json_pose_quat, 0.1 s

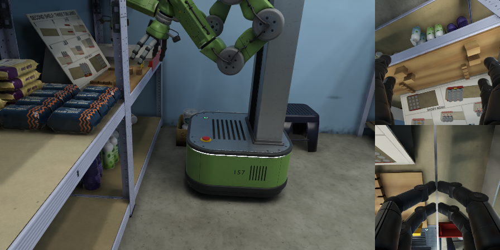R 592 -215 573, -1 0 -100, 0 -100 0, 0, tips 19 -7 145, 18 5 145, -18 5 146, -18 -7 146. L 389 123 591, 41 -9 -91, 40 91 8, 126, tips 18 74 147, 18 -74 147, -18 -74 147, -18 74 147. Base. Camera 173 1316 817, 4 -92 -39, -100 -6 3
{"right": {"position": [0.592, -0.215, 0.573], "rotation": [0.002, -1.000, 0.000, 0.004], "gripper": 0.000, "thumb": [0.019, -0.007, 0.145], "index": [0.018, 0.005, 0.145], "middle": [-0.018, 0.005, 0.146], "ring": [-0.018, -0.007, 0.146]}, "left": {"position": [0.389, 0.123, 0.591], "rotation": [0.214, 0.209, 0.954, -0.003], "gripper": 0.126, "thumb": [0.018, 0.074, 0.147], "index": [0.018, -0.074, 0.147], "middle": [-0.018, -0.074, 0.147], "ring": [-0.018, 0.074, 0.147]}, "base": [0.000, 0.000, 0.000]}

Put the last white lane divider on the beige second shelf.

{"right": {"position": [0.591, -0.217, 0.568], "rotation": [0.000, -1.000, -0.004, 0.007], "thumb": [0.019, 0.018, 0.130], "index": [0.018, -0.029, 0.120], "middle": [-0.018, -0.032, 0.118], "ring": [-0.018, 0.030, 0.120]}, "left": {"middle": [-0.018, -0.073, 0.147]}}
